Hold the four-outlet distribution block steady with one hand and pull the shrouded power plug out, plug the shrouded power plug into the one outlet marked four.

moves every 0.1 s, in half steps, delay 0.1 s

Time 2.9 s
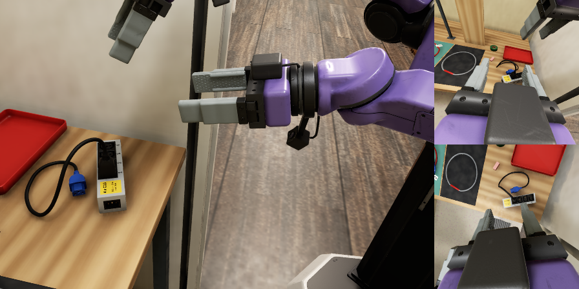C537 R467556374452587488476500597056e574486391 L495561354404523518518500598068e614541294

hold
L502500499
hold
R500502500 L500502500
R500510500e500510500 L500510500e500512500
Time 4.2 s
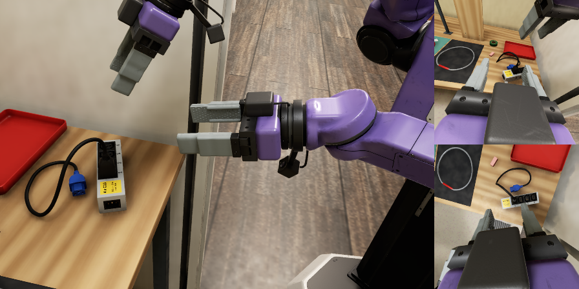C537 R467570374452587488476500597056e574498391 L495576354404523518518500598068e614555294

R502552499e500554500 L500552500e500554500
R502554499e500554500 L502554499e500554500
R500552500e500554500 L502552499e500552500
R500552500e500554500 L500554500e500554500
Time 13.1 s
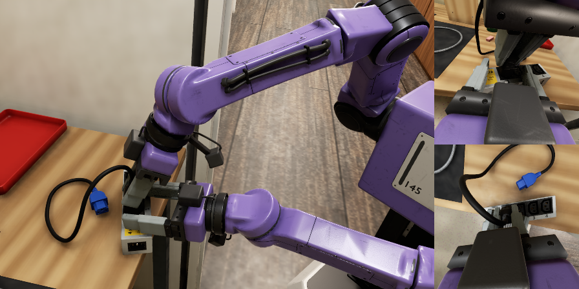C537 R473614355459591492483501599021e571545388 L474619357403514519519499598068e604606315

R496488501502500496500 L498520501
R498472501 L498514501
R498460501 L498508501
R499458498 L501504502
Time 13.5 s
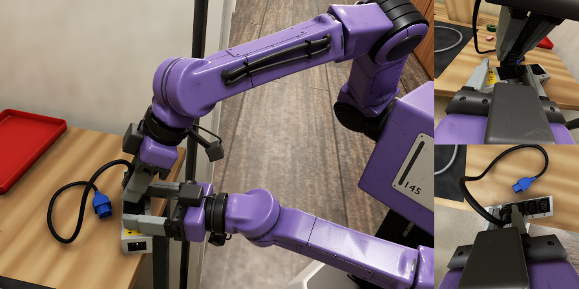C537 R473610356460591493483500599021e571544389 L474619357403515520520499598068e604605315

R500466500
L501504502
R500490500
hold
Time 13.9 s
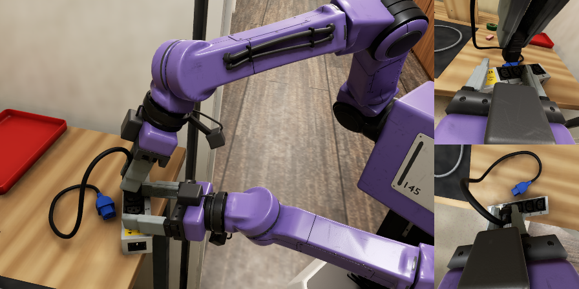C537 R473605356461592493483500599021e572543390 L474619357403516520520499598068e605603315

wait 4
R500502500
R499504498
hold
hold
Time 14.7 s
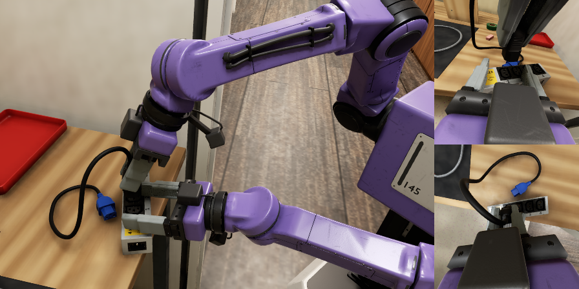C537 R473605356461592493483500599021e571543390 L474619357403516520520499598068e604603315

R500500500
hold
hold
R496500520
R492498541
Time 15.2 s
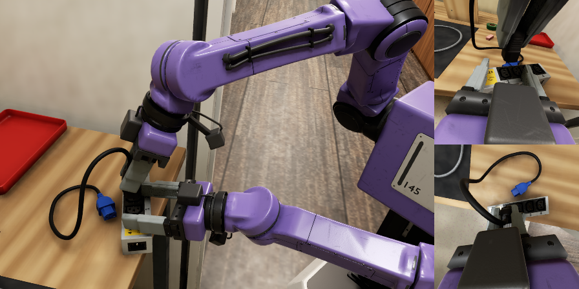C537 R472605356461592493483500599021e571543390 L474619357403516520520499598068e604603315

R486498564
R485500575
R485508581
R486516580501500502500
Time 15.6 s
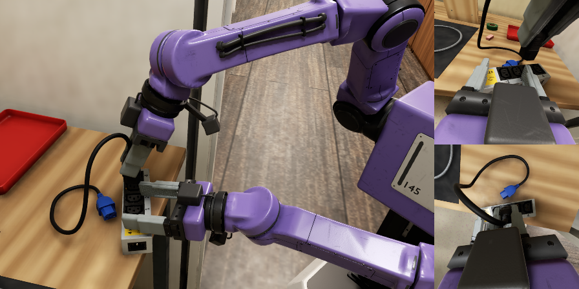C537 R470605366460592493483501599021e571541394 L474619357403516520520499598068e604603315

R490532566
R494542545
R497544524
R501534510
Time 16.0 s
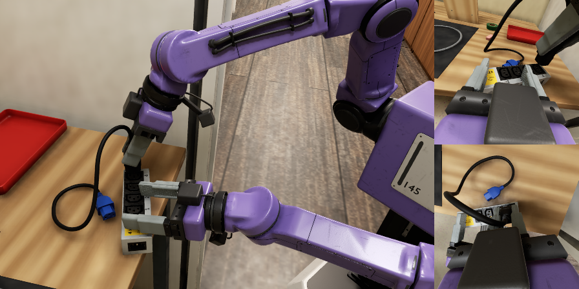C537 R469610376460591493483500598021e570539399 L474619357403517520520499598068e604603315

R500520503
hold
R500502500
hold
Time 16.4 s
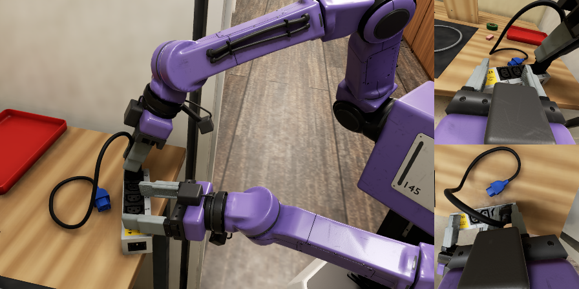C537 R469614377460591493483500599021e569539399 L474619357403516520520499598068e604603315

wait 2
R499504498
R499506498
R499510498497500500500
R500512500
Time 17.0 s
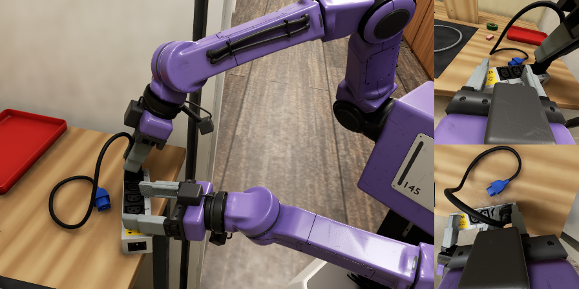C537 R469614377460591493483500599021e569539399 L474619357403516520520499598068e604603315

R500514500
R500514500
hold
hold
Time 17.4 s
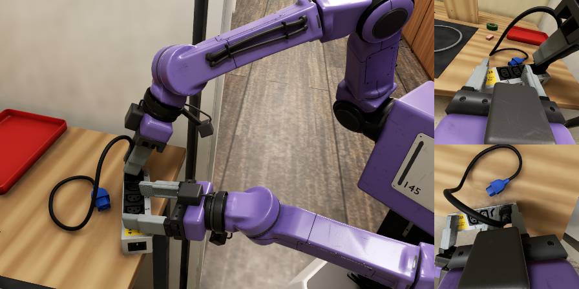C537 R469616377460591492483501599021e568539399 L474619357403517520520499598068e604603315

hold
R499512498502500499500 L498504501
R497520500 L498506501
R497528500 L496508501
R496532501500500497500
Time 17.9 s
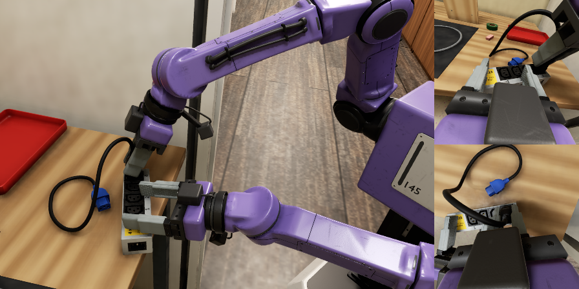C537 R469617377460591493483500599021e568540399 L474619357403516520520500598068e604603315

R494534500502500496500 L494510500
R494538500
R494538500
hold
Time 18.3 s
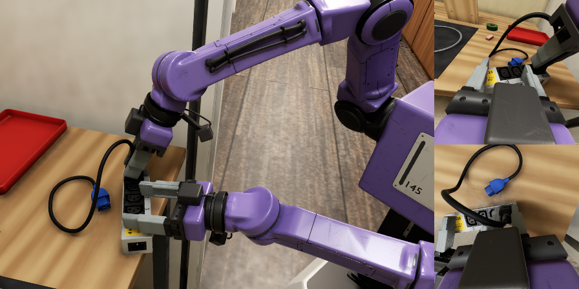C537 R469618377460591493483500599021e567540398 L474619357403516520520500598068e604603316

R496524501500500497500 L497508500
R497510500499500498500 L498506501
R499504498 L500506500
R499500498500500500500
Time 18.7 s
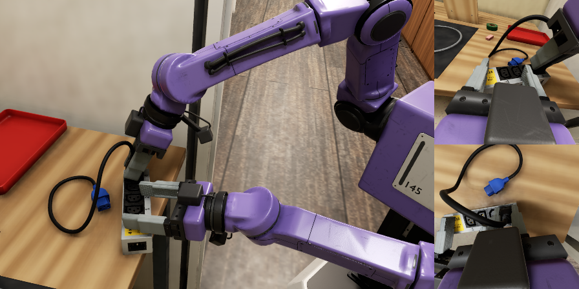C537 R469619377460591493483500599021e567540399 L474619357403516520520499598068e604603315

R499498498
hold
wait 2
L503496500
R498500501 L508488501
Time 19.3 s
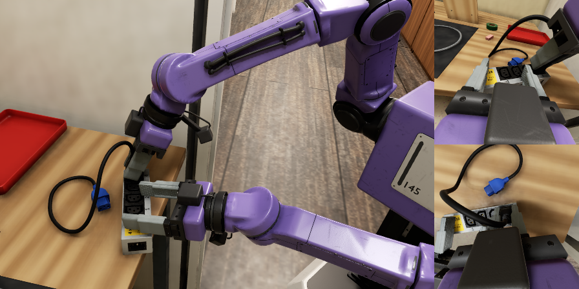C537 R469619377460591493483500599021e568540399 L474619357403516520520499598068e604603315

R494500508 L529486497
R487500519 L552486490
R475500532500498500500 L574490485
R464500541500496500500e468504522 L587490481
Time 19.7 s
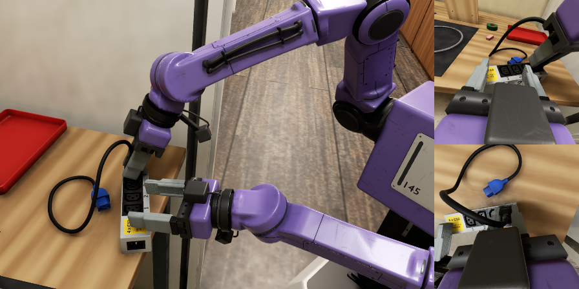C537 R468619378460591493483501598021e567540399 L478617356403517520520500598068e606602309

R458500549500494500500e464506528 L585490483
R456500553500494500500e462508530 L575490486
R454500554500494500500 L549494490
R456500553 L525498495
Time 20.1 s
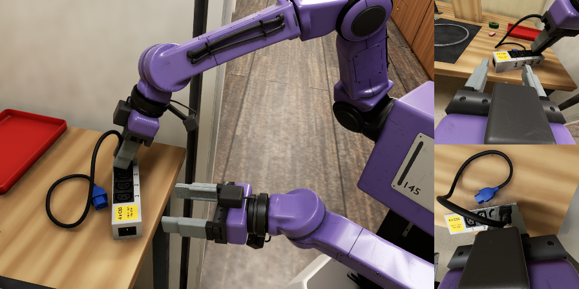C537 R461619385460591491480500598021e561541404 L492615353403517520520500598068e614603295

R462500545498496501500 L507500499
R472500535
R484502521500498500500
R492502509
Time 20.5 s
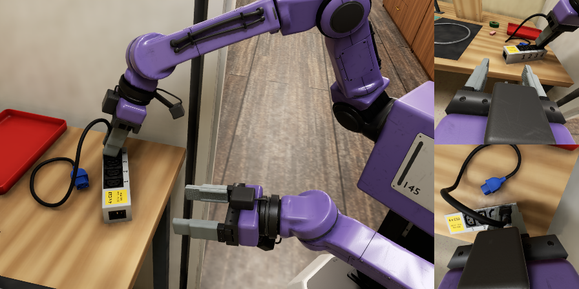C537 R455619394461591490477501597021e555542409 L495615352403517520520500598068e615603292

hold
hold
hold
R500502500501500502535
hold
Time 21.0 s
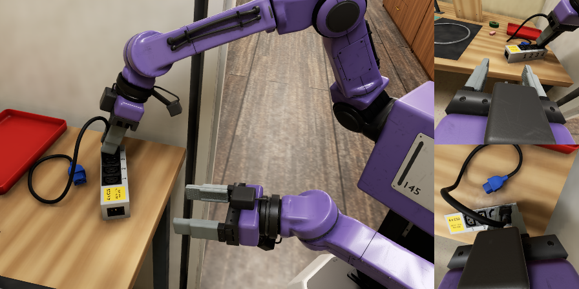C537 R454619395461591490476501597021e554543410 L495615353403517520520500598068e615603292

hold
R500498500500500500500
R508486501500500500504
R522468505
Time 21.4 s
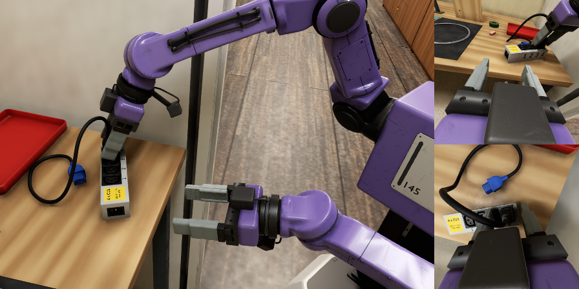C537 R454619395460591490476500597056e555543410 L495615353403517520520500598068e615603292

R543444508500500500534
R563420507
R571410497
R571414482
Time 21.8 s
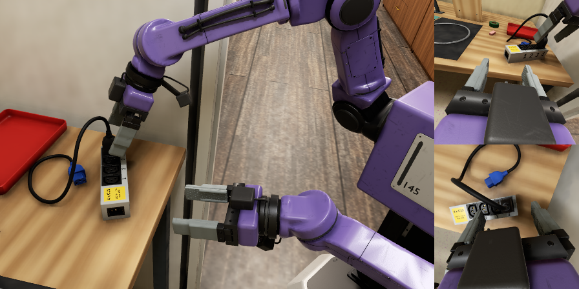C537 R461610396460591490476500597094e565537412 L495615353403517520520500598068e615603292

R555436475
R533464480
hold
hold
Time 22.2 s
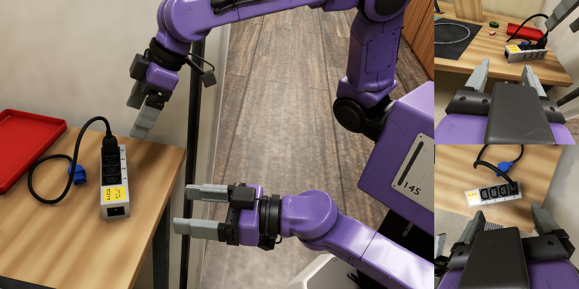C537 R469600393460591490476500597094e573534411 L495615352403517520520500598068e615603292

R500500500
hold
hold
hold
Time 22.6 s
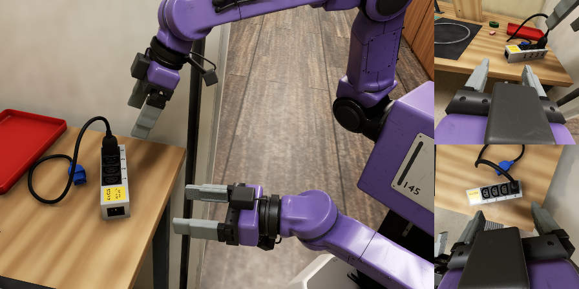C537 R470599392460591490476500597094e573534411 L495615353403517520520500598068e615603292

hold
hold
hold
hold
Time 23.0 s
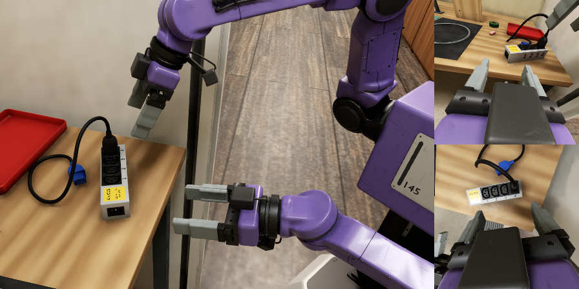C537 R470599392460591490476500597094e573534411 L495615353403517520520500598068e615603292

hold
hold
hold
hold
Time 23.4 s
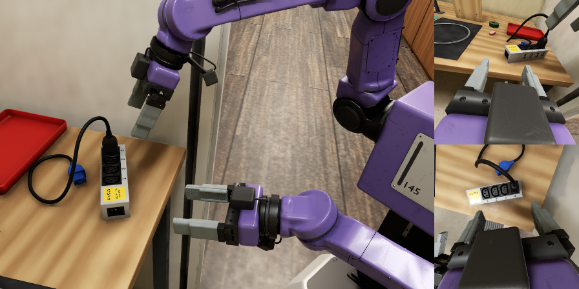C537 R470599392460591490476500597094e573534411 L495615353403517520520500598068e615603292

done
